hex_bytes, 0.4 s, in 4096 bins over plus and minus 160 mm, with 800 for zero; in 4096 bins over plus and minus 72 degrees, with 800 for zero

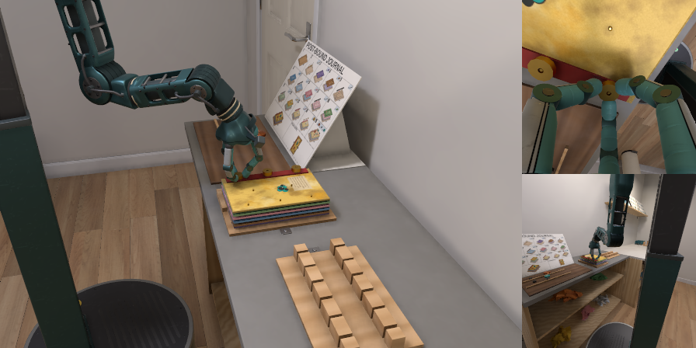R -58 556 990, -1 100 0, -99 -1 -12, 17, tips 0 -18 151, 15 8 151, -14 8 151. Base. Camera 630, 0 49 87, 100 0 0

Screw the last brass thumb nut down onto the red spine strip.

7FE7F87FA8107FB8CFEBE8007E381681B80F8147D8817826800800800
